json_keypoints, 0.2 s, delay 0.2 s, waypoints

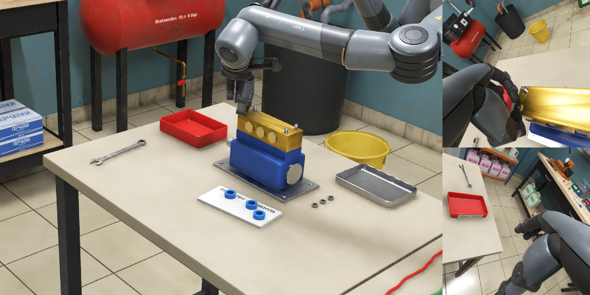R 481 -175 262, 0 0 -100, 100 0 0, 96, tips 17 -13 122, 29 106 123, 6 107 125, -18 107 121. L 593 185 145, -1 0 -100, 8 100 0, 2, tips 18 -33 108, 25 -60 109, 6 -44 75, -13 -40 67. Base. Camera 634 1745 787, 0 -90 -43, -100 -3 5
{"right": {"points": [481.2, -175.3, 382.2, 423.0, -175.2, 262.3, 539.0, -175.3, 262.2], "thumb": [16.9, -12.7, 121.9], "index": [29.1, 106.0, 123.5], "middle": [5.6, 107.0, 124.6], "ring": [-18.0, 106.8, 121.1]}, "left": {"points": [594.2, 184.9, 264.7, 594.3, 195.7, 144.6, 592.7, 173.7, 144.7], "thumb": [17.6, -33.2, 107.8], "index": [25.1, -59.8, 108.5], "middle": [5.6, -43.7, 74.6], "ring": [-13.1, -40.4, 66.6]}, "base": [0.0, 0.0, 0.000]}

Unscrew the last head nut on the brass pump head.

{"right": {"points": [479.4, -174.8, 383.1, 421.3, -174.7, 263.1, 537.3, -174.8, 263.0]}, "left": {"points": [593.0, 186.8, 264.7, 585.5, 194.7, 144.7, 597.4, 178.6, 144.6], "thumb": [18.2, -36.6, 105.8], "index": [25.0, -53.2, 106.4], "middle": [5.6, -43.7, 71.5], "ring": [-13.1, -40.4, 64.6]}, "base": [0.0, 0.1, 0.000]}
